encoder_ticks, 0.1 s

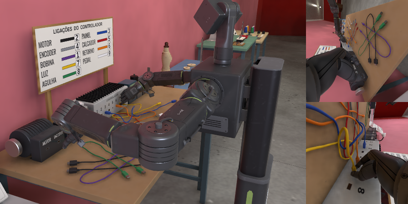R joints 57 55 -63 64 126 -44 -127, 649 -347 50, 73 1 -69, 0 100 2, 1, tips 14 30 104, 13 49 106, 6 38 53, -8 37 47, -18 35 43. L joints 129 95 -128 109 -55 58 77, 450 370 168, 57 -5 -82, 8 100 0, 17, tips 13 -18 105, 13 -60 106, 6 -36 62, -8 -33 56, -18 -33 50. Torso joints 709. Base. Camera -175 1148 652, 37 -87 -33, -92 -40 2
2696,2674,1328,2772,3485,1542,601,1,14,30,104,13,49,106,6,38,53,-8,37,47,-18,35,43,3518,3130,588,3283,1418,2705,2924,17,13,-18,105,13,-60,106,6,-36,62,-8,-33,56,-18,-33,50,709,0,0,2048

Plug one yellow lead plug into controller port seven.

2695,2675,1330,2773,3485,1546,600,0,16,56,92,19,23,93,5,38,54,-8,36,47,-18,35,43,3517,3127,587,3281,1420,2703,2923,18,13,-18,105,13,-60,106,6,-37,61,-8,-33,56,-18,-33,50,709,0,0,2048
